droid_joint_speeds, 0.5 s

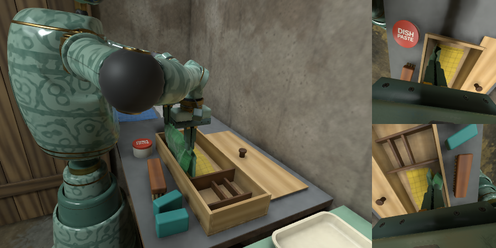R joints 93 83 -97 136 112 -99 -6, 326 -339 946, 0 0 -100, -100 1 0, 3. L joints 84 -10 -88 94 116 -117 52, 325 -131 947, 1 -1 -100, 100 0 1, 3. Torso joints 326. Base. Camera 79 -863 1263, 37 84 -39, 92 -39 3

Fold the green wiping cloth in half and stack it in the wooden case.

[0.00, 0.00, 0.00, 0.00, 0.00, 0.00, 0.00, 0.95, 0.00, 0.00, 0.00, 0.00, 0.00, 0.00, 0.00, 0.96, 0.000, 0.000, 0.000, 0.000]
